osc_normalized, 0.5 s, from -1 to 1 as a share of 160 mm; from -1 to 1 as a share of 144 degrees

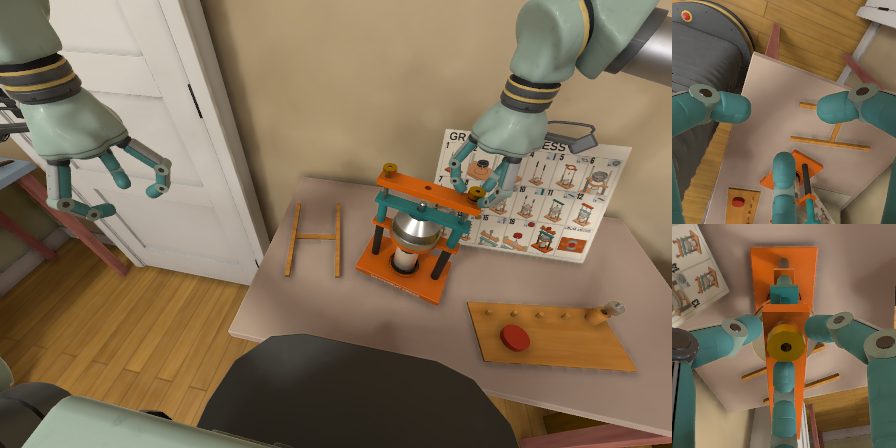R 505 -155 300, 0 1 -100, -68 74 1, 36, tips 0 -26 146, 22 13 146, -23 13 147. L 333 371 339, 1 0 -100, 64 77 0, 50, tips 0 33 133, 28 -16 134, -28 -16 134. Base. Camera 103 17 601, 67 14 -73, 20 -98 0

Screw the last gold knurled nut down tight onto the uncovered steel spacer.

[-0.002, 0.008, 0.000, 0.003, -0.002, 0.433, 0.50, 0.000, 0.000, 0.000, 0.000, 0.000, 0.000, 0.000, 0.000, 0.000, 0.000, 0.000, 0.000, 0.000, 0.000, 0.000, 0.30, 0.000, 0.000, 0.000, 0.000, 0.000, 0.000, 0.000, 0.000, 0.000, 0.000, 0.000, 0.000]
